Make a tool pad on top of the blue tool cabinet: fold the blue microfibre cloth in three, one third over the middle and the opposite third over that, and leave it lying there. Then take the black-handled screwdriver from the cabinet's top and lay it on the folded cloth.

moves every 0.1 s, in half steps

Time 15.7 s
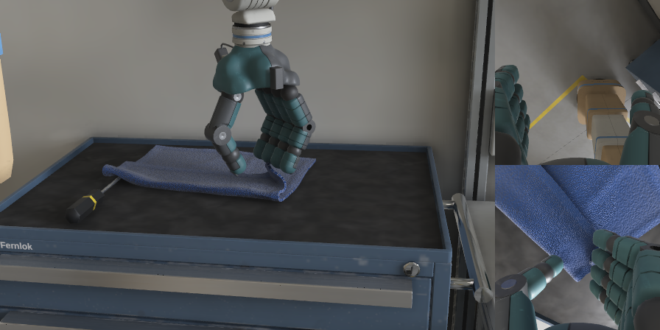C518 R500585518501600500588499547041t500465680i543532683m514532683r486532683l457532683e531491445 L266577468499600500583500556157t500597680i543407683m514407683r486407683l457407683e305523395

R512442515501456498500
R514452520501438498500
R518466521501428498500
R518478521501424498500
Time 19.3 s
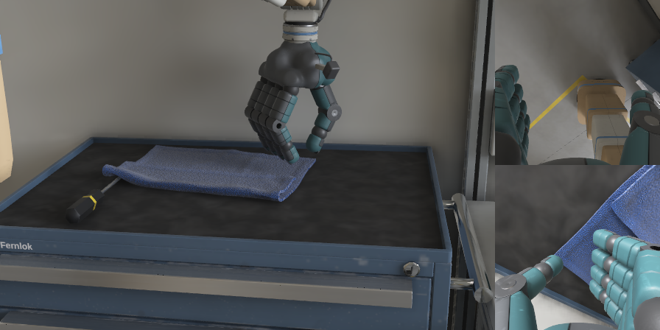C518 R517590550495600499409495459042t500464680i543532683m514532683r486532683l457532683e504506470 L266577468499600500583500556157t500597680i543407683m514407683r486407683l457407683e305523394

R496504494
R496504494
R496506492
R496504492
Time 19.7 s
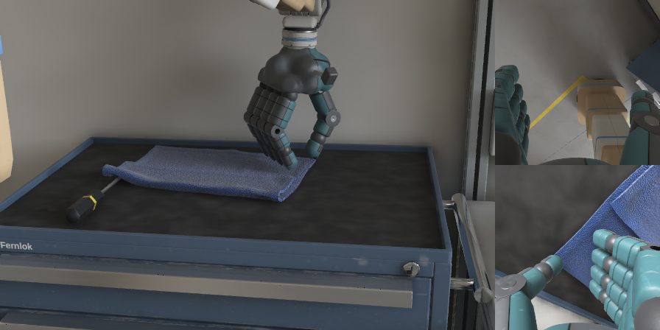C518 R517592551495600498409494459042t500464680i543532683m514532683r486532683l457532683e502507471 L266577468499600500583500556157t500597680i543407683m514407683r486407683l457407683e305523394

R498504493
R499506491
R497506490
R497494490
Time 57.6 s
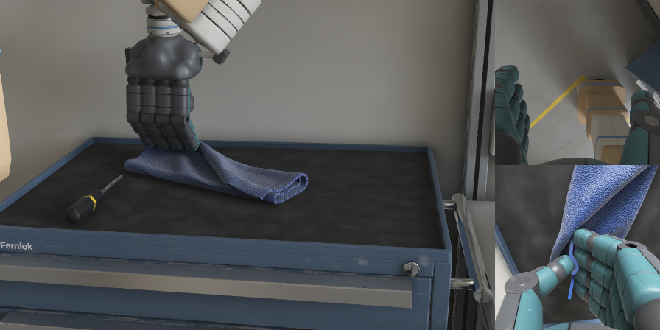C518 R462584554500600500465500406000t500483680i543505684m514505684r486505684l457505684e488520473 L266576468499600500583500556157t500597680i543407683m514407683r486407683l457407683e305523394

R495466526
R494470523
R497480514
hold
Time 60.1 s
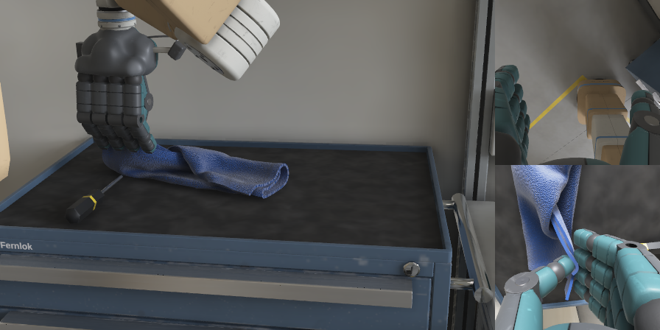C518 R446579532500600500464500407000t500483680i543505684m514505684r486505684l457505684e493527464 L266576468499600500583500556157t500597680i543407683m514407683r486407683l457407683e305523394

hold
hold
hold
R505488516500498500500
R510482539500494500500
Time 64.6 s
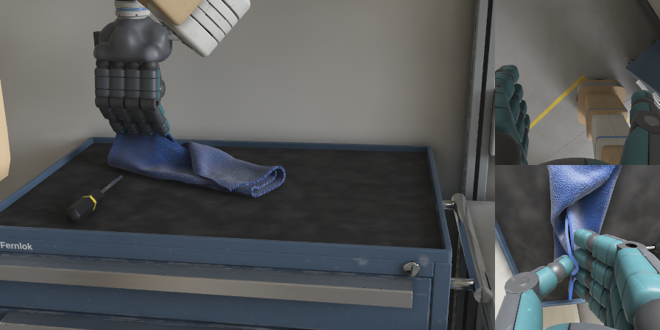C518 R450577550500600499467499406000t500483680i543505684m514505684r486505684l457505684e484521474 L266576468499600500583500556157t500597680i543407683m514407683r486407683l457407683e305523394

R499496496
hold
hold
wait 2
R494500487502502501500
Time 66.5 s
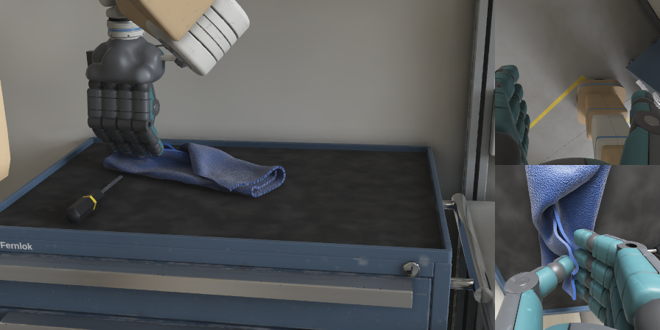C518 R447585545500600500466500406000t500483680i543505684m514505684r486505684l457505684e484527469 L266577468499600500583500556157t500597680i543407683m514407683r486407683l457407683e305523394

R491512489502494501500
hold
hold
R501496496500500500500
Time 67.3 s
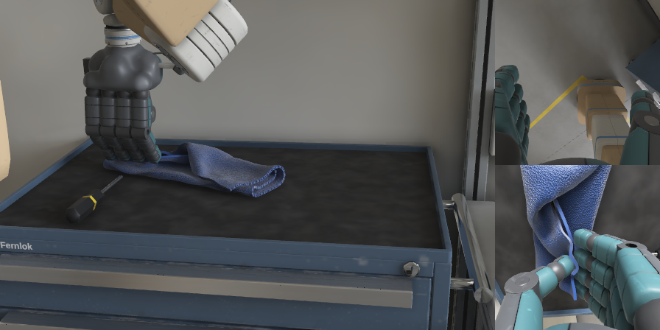C518 R446588544500600500469500405000t500483680i543505684m514505684r486505684l457505684e483528468 L266576468499600500583500556157t500597680i543407683m514407683r486407683l457407683e305523394

Rt500507497i500505499m500505499r500505499l500505499
Rt500497500i500512500m500512500r500512500l500512500
Rt500494500i500512500m500513500r500513500l500512500
Rt500492501m500511500r500511500
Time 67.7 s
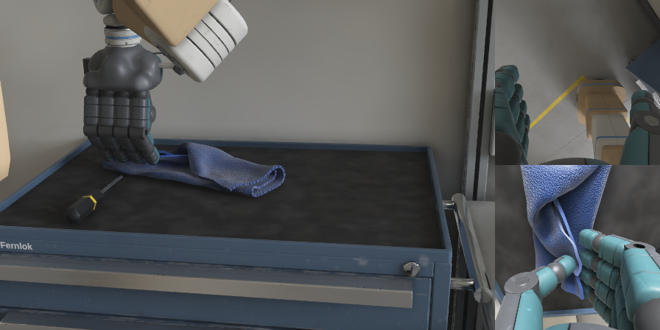C518 R446588544500600500469500405007t500482680i543515683m514515683r486515683l457515683e483528468 L266576468499600500583500556157t500597680i543407683m514407683r486407683l457407683e305523394

Rm500505500r500506500
Rt500498500m500501500r500502500
Rr500499500
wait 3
R505492493
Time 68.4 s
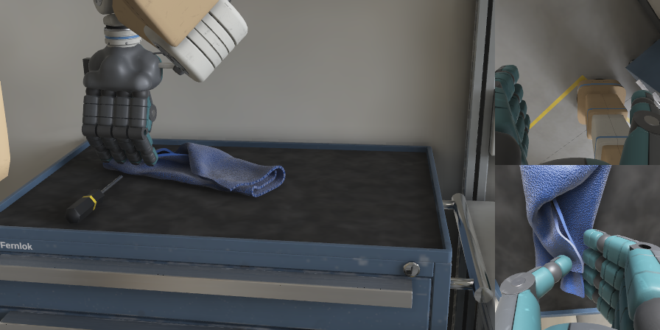C518 R446588544500600500469500405015t500478680i543519683m514519683r486519683l457519683e483528468 L266576468499600500583500556157t500597680i543407683m514407683r486407683l457407683e305523394

R507488492
R510486491
R509486493
R506490494
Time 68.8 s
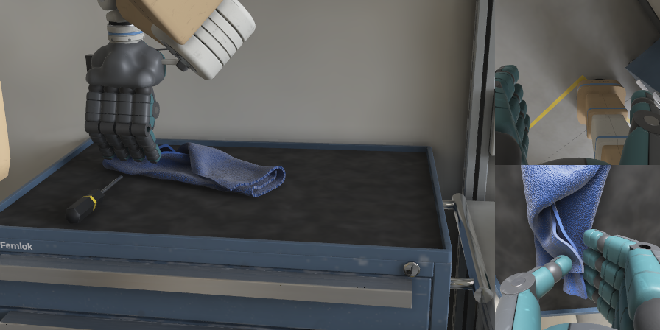C518 R448586543500600500469500405015t500478680i543519683m514519683r486519683l457519683e486527468 L266576468499600500583500556157t500597680i543407683m514407683r486407683l457407683e305523394

hold
hold
hold
hold
R501494504
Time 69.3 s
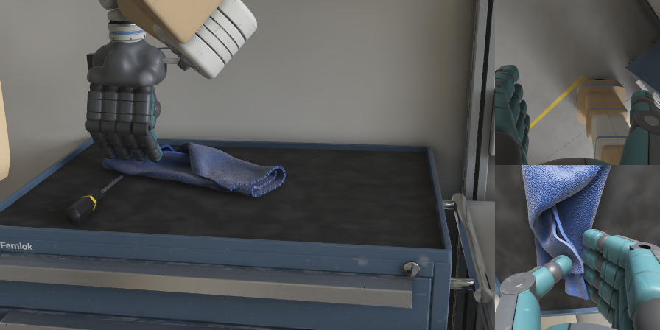C518 R448586543500600500469500405015t500478680i543519683m514519683r486519683l457519683e486527468 L266576468499600500583500556157t500597680i543407683m514407683r486407683l457407683e305523394

R503492516
R504490520
R504490518
R507492517
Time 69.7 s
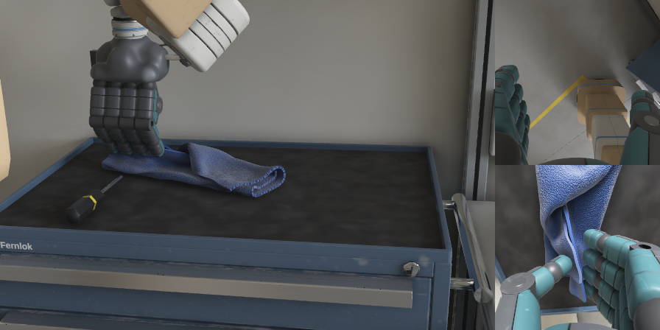C518 R449585548500600500469500405015t500478680i543519683m514519683r486519683l457519683e483525471 L266577468499600500583500556157t500597680i543407683m514407683r486407683l457407683e305523394

R507494517
R505496516
R503496516
R501496509501500498500
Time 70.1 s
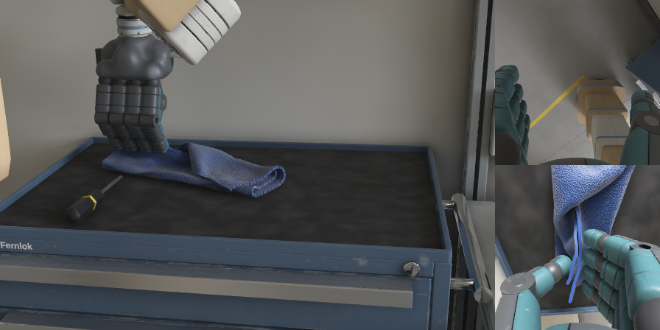C518 R450585552500600500469500405015t500478680i543519683m514519683r486519683l457519683e481523474 L266576468499600500583500556157t500597680i543407683m514407683r486407683l457407683e305523394

hold
R501494496
hold
hold
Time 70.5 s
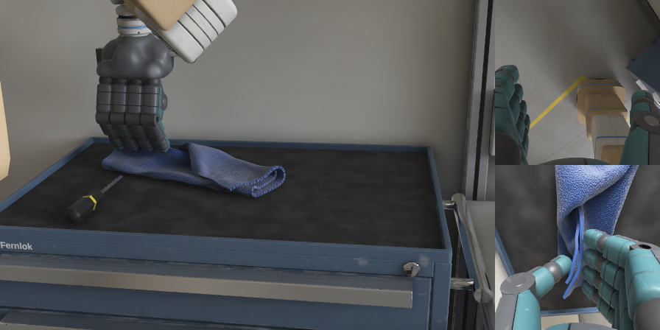C518 R450585553500600500469500405015t500478680i543519683m514519683r486519683l457519683e480523474 L266576468499600500583500556157t500597680i543407683m514407683r486407683l457407683e305523394

hold
hold
R496492499
R494488500
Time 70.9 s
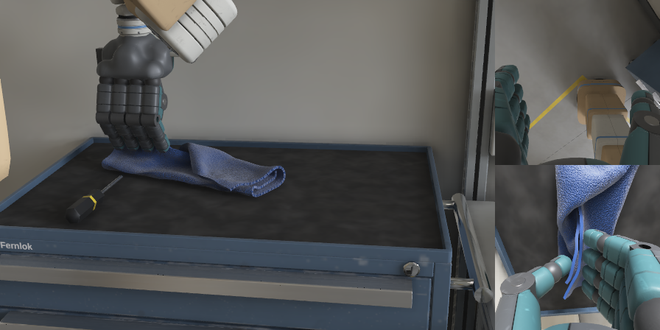C518 R450585553500600500469500405015t500478680i543519683m514519683r486519683l457519683e480523474 L266576468499600500583500556157t500597680i543407683m514407683r486407683l457407683e305523394

R491484501
R494486500
R496490499
hold
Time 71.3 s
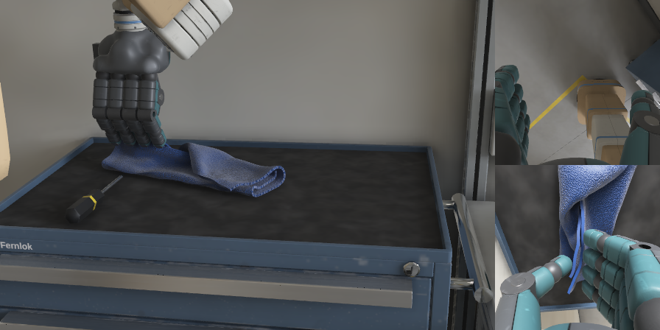C518 R449583554500600500469500405015t500478680i543519683m514519683r486519683l457519683e478522475 L266576468499600500583500556157t500597680i543407683m514407683r486407683l457407683e305523394

hold
hold
hold
R498488495
R495482496
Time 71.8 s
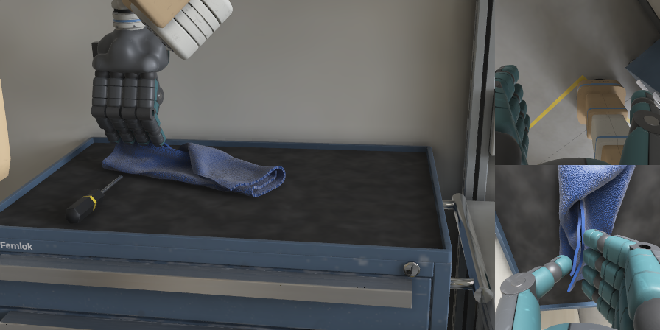C518 R448582554500600500469500405015t500478680i543519683m514519683r486519683l457519683e478522475 L266577468499600500583500556157t500597680i543407683m514407683r486407683l457407683e305523394

hold
R497492497
hold
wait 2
R501496498t500502500i500498500m500498500r500498500l500498500
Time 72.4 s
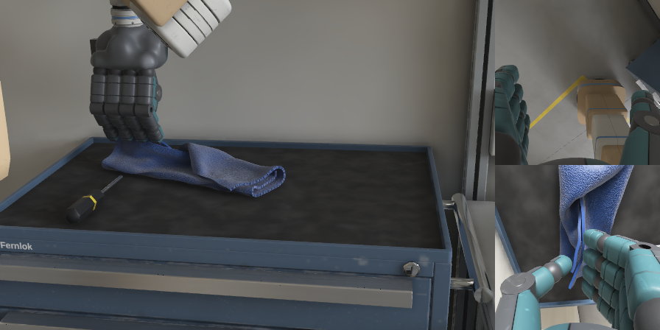C518 R448581554500600500469500405015t500478680i543519683m514519683r486519683l457519683e478522476 L266576468499600500583500556157t500597680i543407683m514407683r486407683l457407683e305523394

Rt500504500i500496500m500496500r500496500l500496500
R502494501i500496500m500496500r500496500l500496500
R502494501t500504500i500496500m500496500r500496500l500496500
R502494501t500504500i500496500m500496500r500496500l500496500
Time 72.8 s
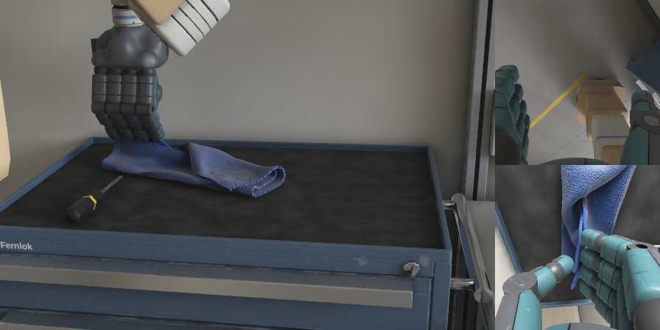C518 R448581555500600500469500405008t500481680i543515683m514515683r486515683l457515683e478521476 L266576468499600500583500556157t500597680i543407683m514407683r486407683l457407683e305523394

Rt500504500i500496500m500496500r500496500l500496500
Rt500504500i500496500m500496500r500496500l500496500
R501494496t500504500i500496500m500496500r500496500l500496500
Rt500504500i500496500m500496500r500496500l500496500
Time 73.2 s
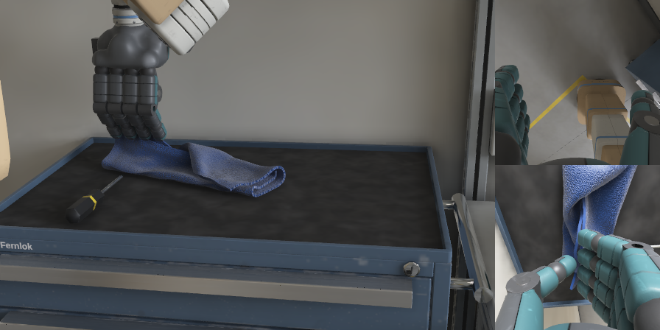C518 R448581555500600500469500405001t500484680i543511683m514511683r486511683l457511683e477521476 L266576468499600500583500556157t500597680i543407683m514407683r486407683l457407683e305523394

Rt500504500i500495500m500495500r500495500l500495500
Rt500505500i500495500m500495500r500495500l500495500
Rt500501500i500495500m500495500r500495500l500495500
R499496496t500512495i500495498m500495498r500495498l500495498
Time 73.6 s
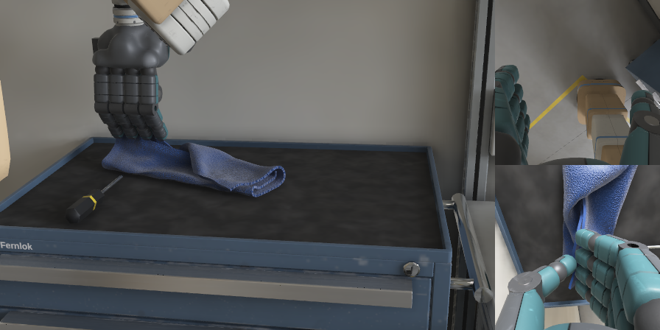C518 R448581556500600500469500405000t500484682i543507684m514507684r486507684l457507684e477521477 L266577468499600500583500556157t500597680i543407683m514407683r486407683l457407683e305523394

Rt500524488i500490495m500490495r500490495l500490495
Rt500532482i500486493m500486493r500486493l500486493
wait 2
R505492493
R510490491
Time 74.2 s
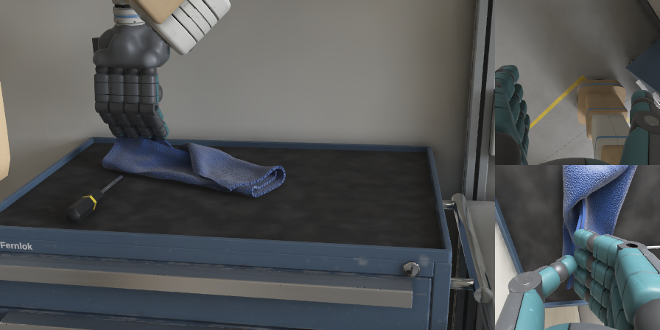C518 R449580555500600500469500405000t500486680i543505683m514506683r486506683l457505683e478521476 L266577468499600500583500556157t500597680i543407683m514407683r486407683l457407683e305523394

R512490489
R510490489
R505492491
hold
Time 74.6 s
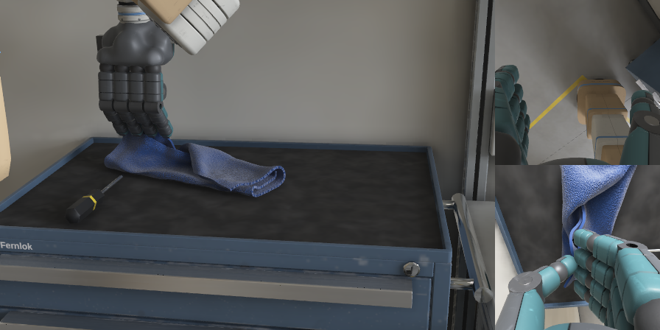C518 R451579554500600500469500405000t500486680i543505683m514505683r486505683l457505683e481521475 L266576468499600500583500556157t500597680i543407683m514407683r486407683l457407683e305523394

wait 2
Rt500528485i500489495m500489495r500489495l500489495
Rt500524489i500491496m500491496r500491496l500491496
Rt500519492i500493497m500493497r500493497l500493497
Rt500514494i500495498m500495498r500495498l500495498
Rt500510497i500497499m500497499r500497499l500497499
Rt500508497l500498499
Rt500507498i500498499m500498499r500498499
Rt500506498l500498499
Rt500505498i500498499m500498499r500498499
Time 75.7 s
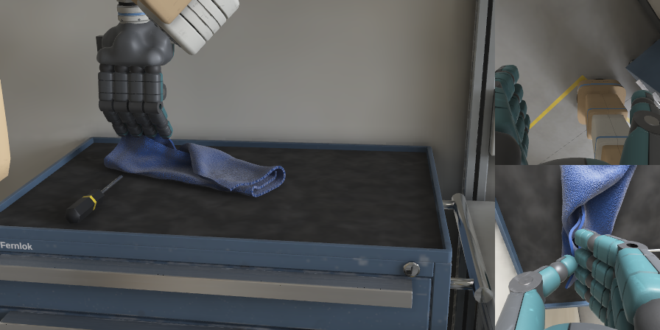C518 R451579554500600500469500405000t500486681i543507684m514507684r486507684l457507684e481521475 L266576468499600500583500556157t500597680i543407683m514407683r486407683l457407683e305523394

Rl500498499
R498494495t500504499i500498499m500498499r500498499
R488490492
R479488488l500498499
R475488487i500498499m500498499r500498499
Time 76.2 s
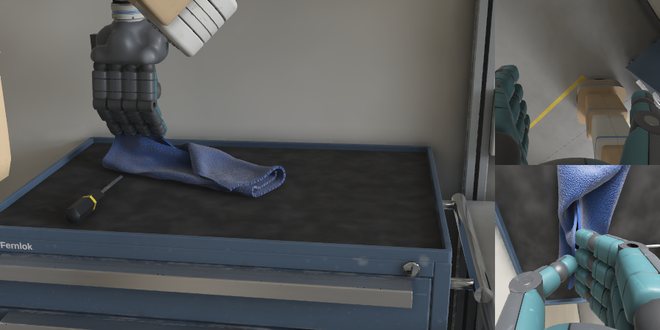C518 R448578553500600500469500405000t500486681i543507684m514507684r486507684l457507684e480521475 L266576468499600500583500556157t500597680i543407683m514407683r486407683l457407683e305523394

R475488487499500502500
R476488490t500503499
R478488490
R479490488l500498499
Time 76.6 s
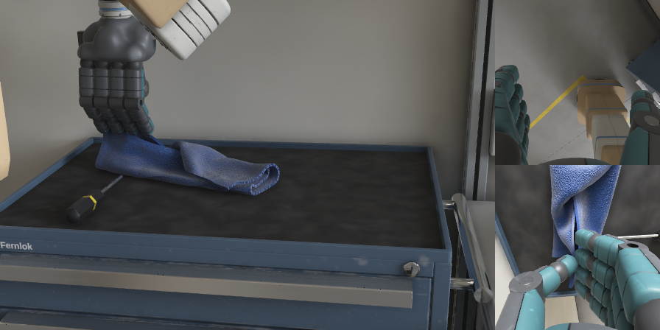C518 R443577551500600500469500405000t500486681i543507684m514507684r486507684l457507684e478522475 L266576468499600500583500556157t500597680i543407683m514407683r486407683l457407683e305523394

R482490490
R490492492
hold
hold
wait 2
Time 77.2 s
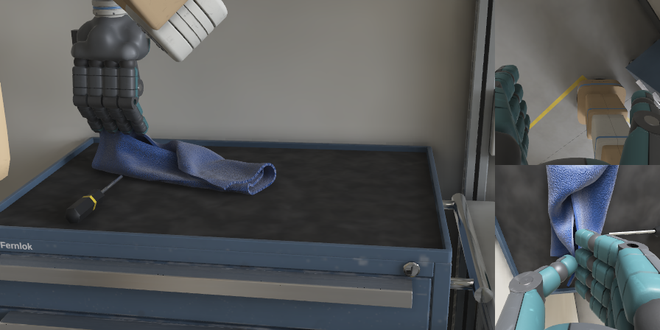C518 R441576550500600500469500405000t500486681i543507684m514507684r486507684l457507684e477523475 L266576468499600500583500556157t500597680i543407683m514407683r486407683l457407683e305523394

R506506494
R512516489t500509496i500495498m500495498r500495498l500495498
R513520486t500519491i500491496m500491496r500491496l500491496
R512518483t500528485i500487494m500487494r500487494l500487494
